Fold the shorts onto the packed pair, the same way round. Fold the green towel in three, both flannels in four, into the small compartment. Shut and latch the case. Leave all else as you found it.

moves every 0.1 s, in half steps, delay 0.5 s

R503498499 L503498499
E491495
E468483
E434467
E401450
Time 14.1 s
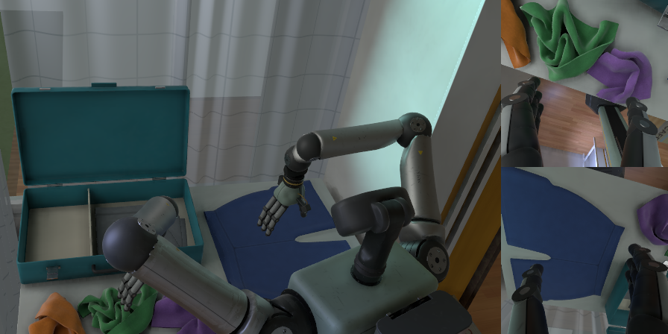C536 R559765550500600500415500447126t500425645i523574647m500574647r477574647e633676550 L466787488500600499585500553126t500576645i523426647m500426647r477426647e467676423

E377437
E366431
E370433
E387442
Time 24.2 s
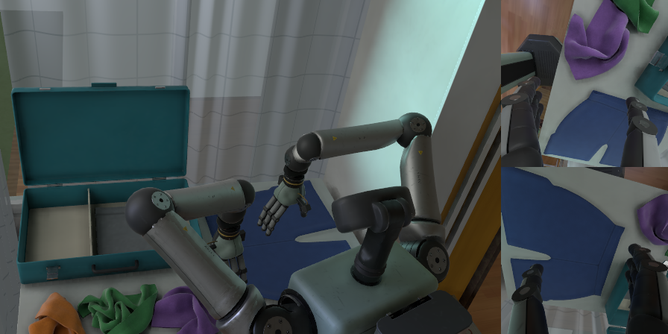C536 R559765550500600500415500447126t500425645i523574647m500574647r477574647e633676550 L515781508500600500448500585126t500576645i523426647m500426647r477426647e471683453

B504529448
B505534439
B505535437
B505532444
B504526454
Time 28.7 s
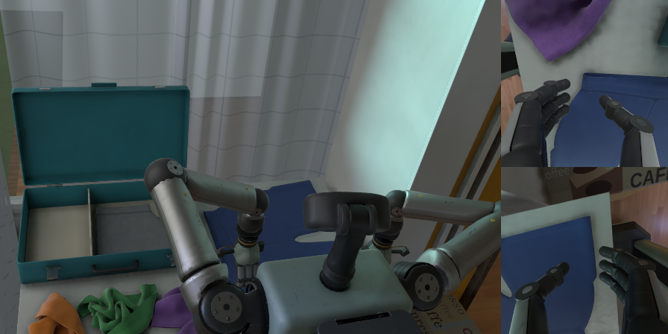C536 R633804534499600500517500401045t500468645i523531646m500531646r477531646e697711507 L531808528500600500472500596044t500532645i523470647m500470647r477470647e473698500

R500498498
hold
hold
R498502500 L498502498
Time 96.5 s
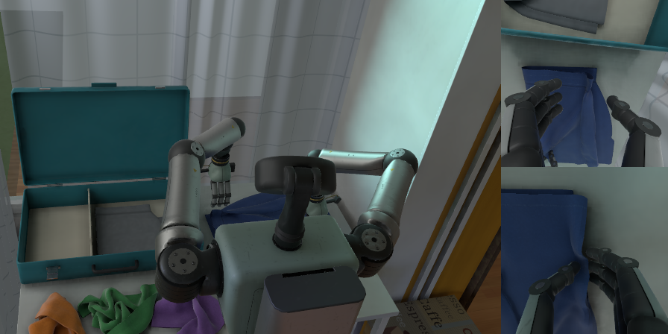C536 R598820603515599500537495407010t500484646i523512647m500512646r477512647e639714563 L507797610500600500472500596069t500544645i523458647m500458646r477458647e483709539

Rt500493500i500507500m500507500r500507500
R500498496t500490500i500510500m500510500r500510500
Rt500491500i500509500m500509500r500509500
hold
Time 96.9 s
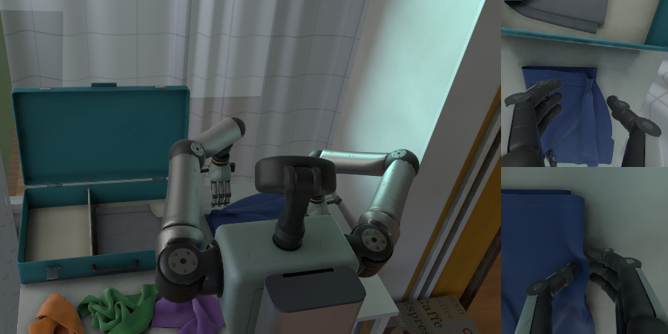C536 R598820602515599500537495407015t500483645i523515647m500516646r477515646e639714563 L507797610500600500472500596069t500544645i523458647m500458646r477458647e483709539

hold
Rt500498500
hold
hold
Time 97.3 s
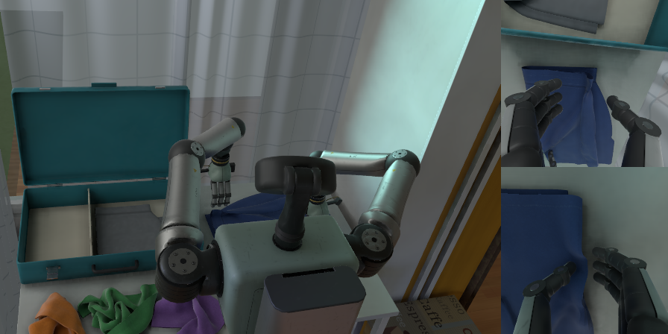C536 R598820602515599500537495407028t500477645i523522647m500522646r477522647e640714563 L507797610500600500472500596069t500544645i523458647m500458646r477458647e483709539

R498484496502500502500
R497472494504498502500
R495464493506498505500
R492464495508500505500
R486472503509500507500
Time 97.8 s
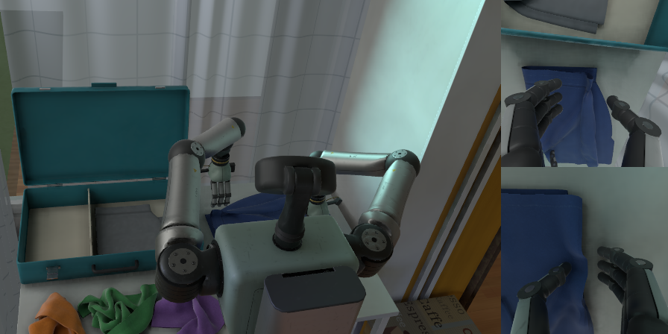C536 R598820602515599500537494407040t500471645i523528647m500528646r477528647e640714563 L507797610500600500472500596069t500544645i523458647m500458646r477458647e483709539

R479484512511500507500
R473490525513500507500
R468492535513498507500
R466494541513498507500
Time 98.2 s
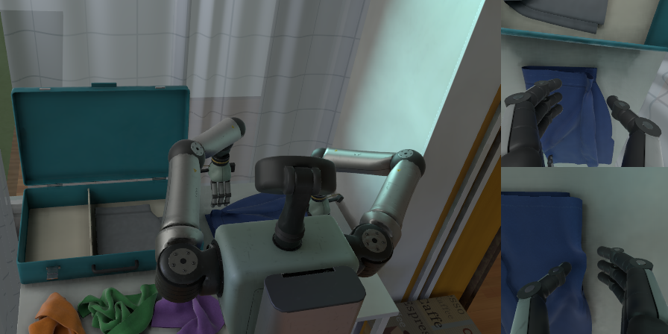C536 R598814601512599503538498408040t500471645i523528647m500528646r477528647e643712561 L507797610500600500472500596069t500544645i523458647m500458646r477458647e483709539

R463494545513500509500
R463494545513500509500
R465496545513498507500e479502512
R468500539513498507500e481502510
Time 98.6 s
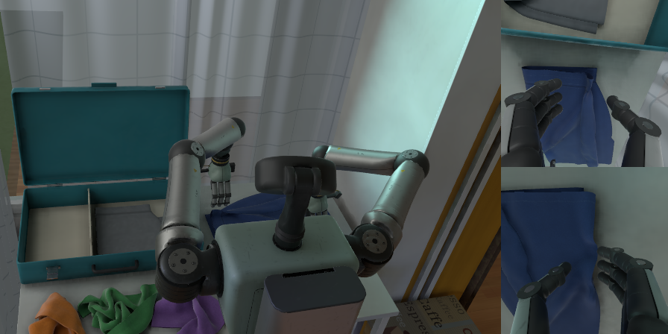C536 R593811606507599512538509408040t500470645i523528647m500528646r477528647e645711559 L507797610500600500472500596069t500544645i523458647m500458646r477458647e483710539

R470504535515500510500
R475510534515500510500
R475514534515500508500
R477518530513498507500
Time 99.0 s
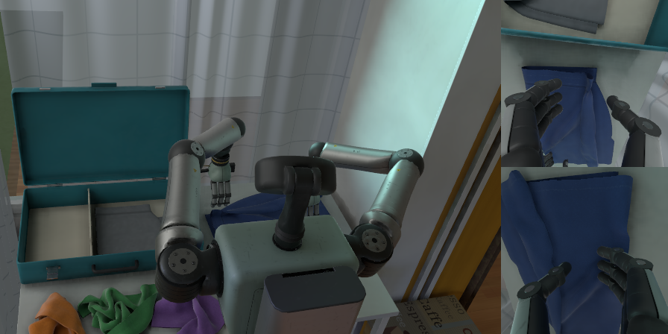C536 R586810616501598521538519409040t500470645i523528647m500528646r477528647e642712561 L507797610500600500472500596069t500544645i523458647m500458646r477458647e483709539

R479520526511498507500
R484516519510500505500
R489510513508500505500
R493504505
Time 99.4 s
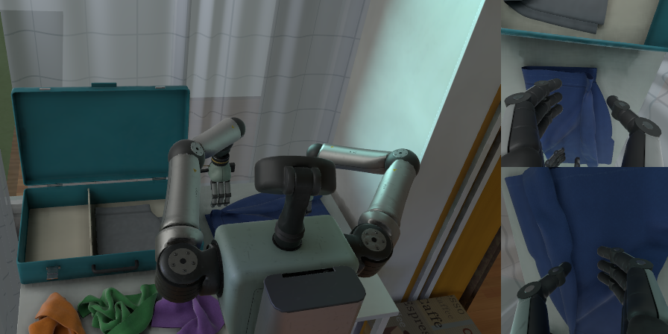C536 R579812624495595531537531412040t500470645i523528647m500528646r477528647e640714563 L507797610500600500472500596069t500544645i523458647m500458646r477458647e483709539

hold
hold
hold
R498500502
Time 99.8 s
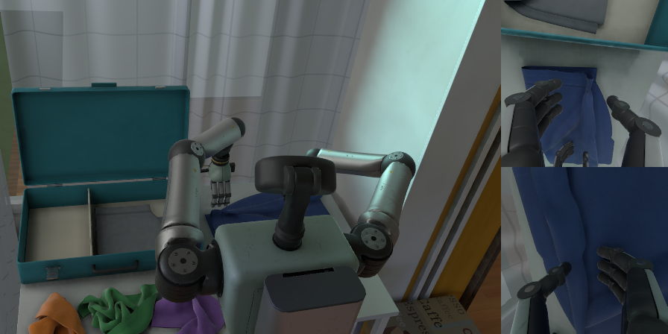C536 R575816630490592538536539415040t500470645i523528647m500528646r477528647e638717564 L507797610500600500472500596069t500544645i523458647m500458646r477458647e483709539

R495502508
R493504513
R492502515
R492500517
R490498519
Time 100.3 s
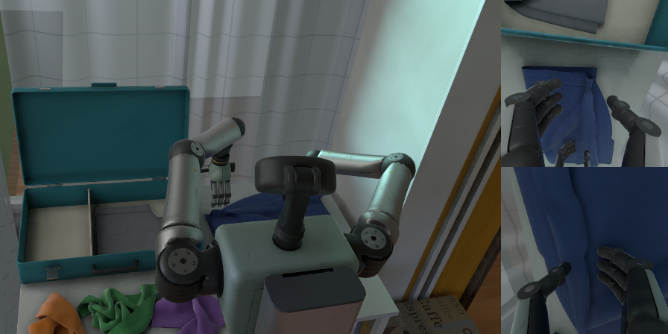C536 R575817631489591539535540416040t500470645i523528647m500528646r477528647e638718564 L507797610500600500472500596069t500544645i523458647m500458646r477458647e482709539

R490498519
R490498519
R490496521
R490496519
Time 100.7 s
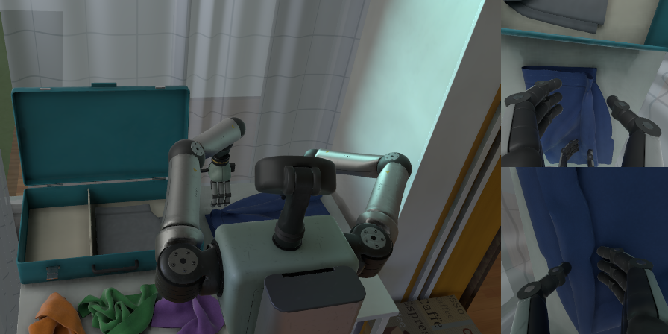C536 R574818634489592539535540415040t500470645i523528647m500528646r477528647e636719565 L507797610500600500472500596069t500544645i523458647m500458646r477458647e483709539

R490496519
R490496519
R490494519
R490494517
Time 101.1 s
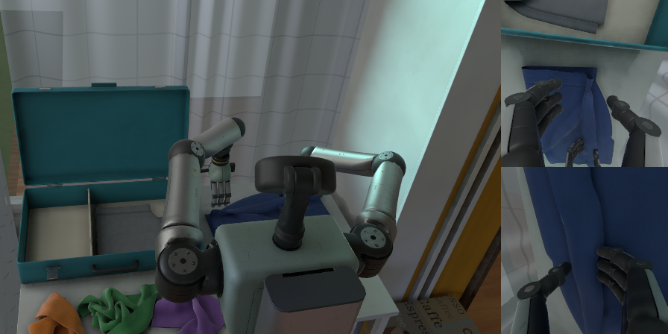C536 R572818639489592539536540416040t500470645i523528647m500528646r477528647e632720567 L507797610500600500472500596069t500544645i523458647m500458646r477458647e483709539

R492492517
R492492515
R495494512
R495496506
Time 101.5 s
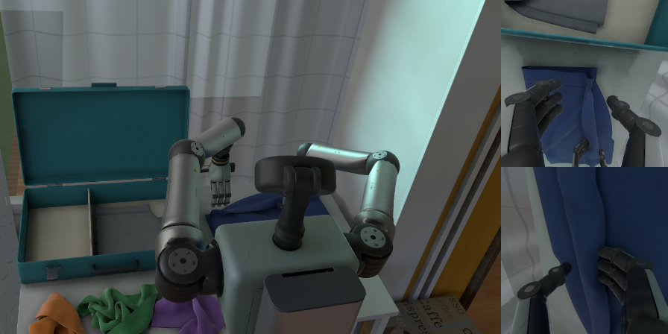C536 R570818644489592539536540416040t500470645i523528647m500528646r477528647e628721568 L507797610500600500472500596069t500544645i523458647m500458646r477458647e483709539

R498496502
hold
hold
R498496498
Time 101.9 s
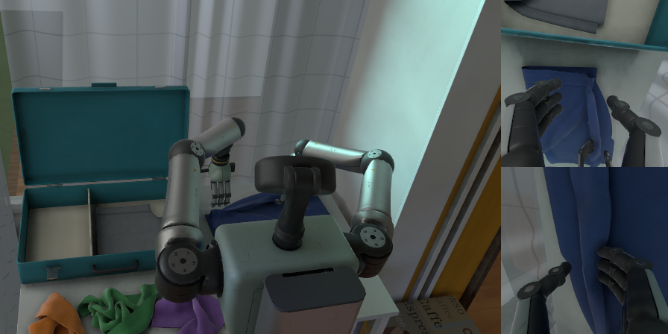C536 R568817648489592539536540416040t500470645i523528647m500528646r477528647e624721570 L507797610500600500472500596069t500544645i523458647m500458646r477458647e482709539

hold
hold
hold
hold
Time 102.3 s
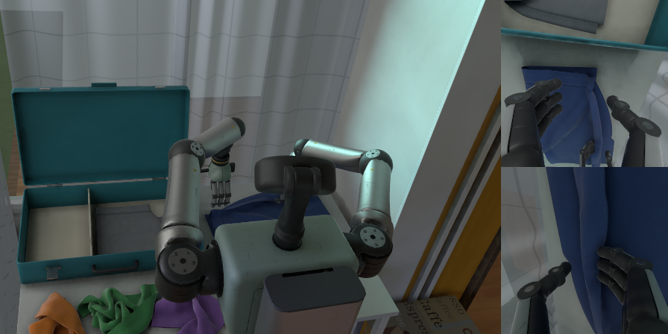C536 R568816649489591539536540416040t500470645i523528647m500528646r477528647e623721570 L507797610500600500472500596069t500544645i523458647m500458646r477458647e482709539

hold
R496496504
R493498509
R492500517
R492500523
R489498525
R489500525
R489500525
R491500525
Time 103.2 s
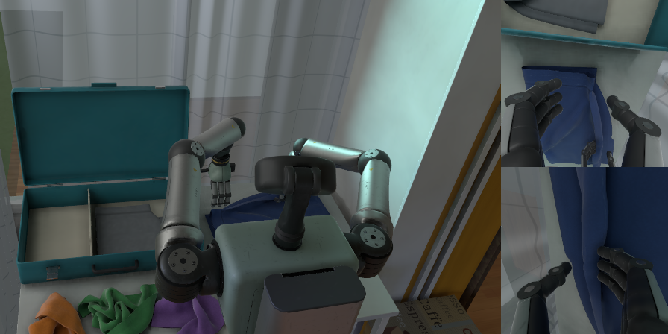C536 R567816650489591539536540416040t500470645i523528647m500528646r477528647e622721570 L507797610500600500472500596069t500544645i523458647m500458646r477458647e483709539

R489500525
R489502525
R489500525
R492498523
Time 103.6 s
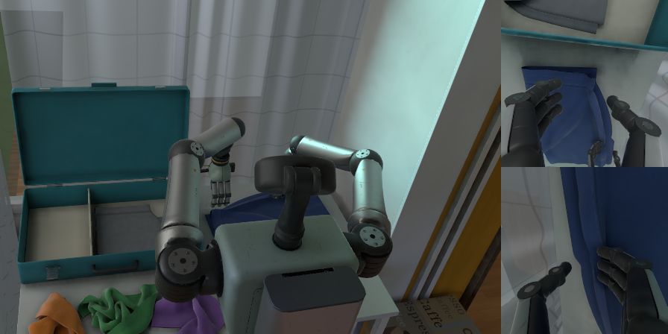C536 R565816656489591539536540416040t500470645i523528647m500528646r477528647e615723572 L507797610500600500472500596069t500544645i523458647m500458646r477458647e483709539

R490492521504500500500
R488484521506498501500
R491478513506498499500
R493474505504498498500
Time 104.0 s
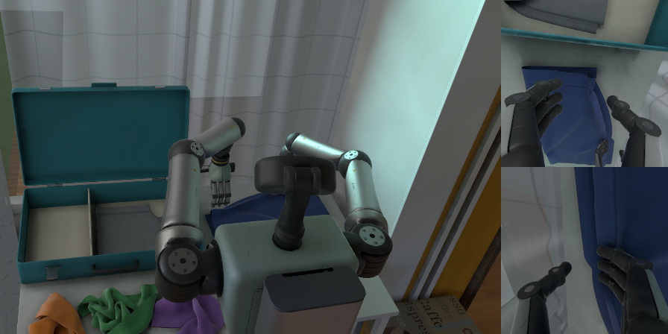C536 R563817663489592539536540416040t500470645i523528647m500528646r477528647e608726573 L507797610500600500472500596069t500544645i523458647m500458646r477458647e483709539

R496472500500498498500
R497472494
R497472490498498498500
R499470488498496498500
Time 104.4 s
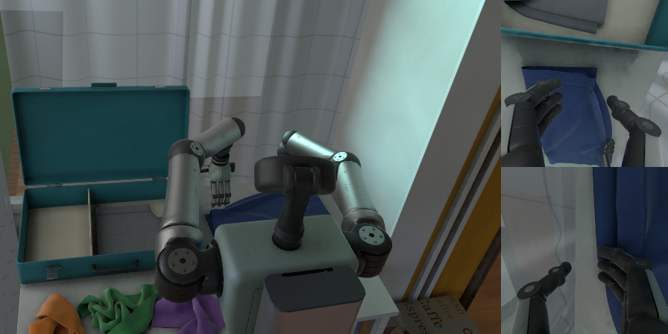C536 R561816668489591541536542417040t500470645i523528647m500528646r477528647e601728573 L507797610500600500472500596069t500544645i523458647m500458646r477458647e482709539

R500470484
R502472480498498500500
R502476482
R502484484e496486500
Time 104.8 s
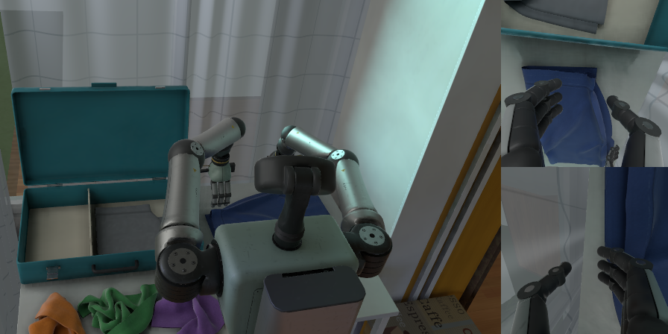C536 R560811669489590541538542418040t500470645i523528647m500528646r477528647e599726573 L507797610500600500472500596069t500544645i523458647m500458646r477458647e483709539

R501490490
hold
hold
R498496498500500498500
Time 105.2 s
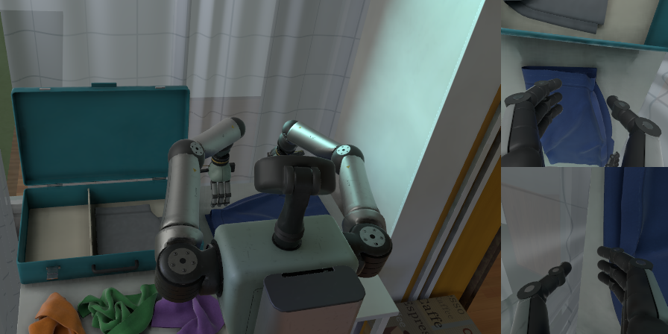C536 R560805667489591540540541418040t500470645i523528647m500528646r477528647e602721573 L507797610500600500472500596069t500544645i523458647m500458646r477458647e483709539

R498496496
hold
R500498496500498500500t500498500i500502500m500502500r500502500 L499498494t500502500i500498500m500498500r500498500
R499498492498494500500t500495500i500505500m500505500r500505500 L507498491500494500500t500505500i500495500m500495500r500495500
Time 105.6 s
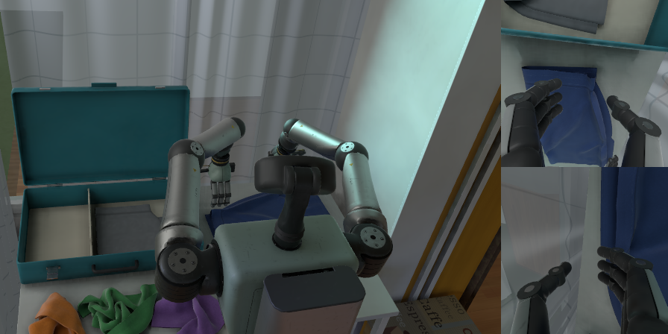C536 R560803665489591540540540418040t500470645i523528647m500528646r477528647e604718572 L507797610500600500472500596069t500544645i523458647m500458646r477458647e483709539

R496498483498488498500t500491500i500509500m500508500r500508500 L514500485500486498500t500508500i500491500m500491500r500491500
R490496477497482494500t500489500i500511500m500511500r500511500 L524500476500478498500t500511500i500489500m500489500r500489500e498496500
R489494471495476491500t500488500i500512500m500512500r500512500 L529500471500472500500t500512500i500488500m500488500r500488500e500490498
R487494469495472491500t500487500i500512500m500512500r500512500 L531500469500470500500t500513500i500488500m500488500r500488500
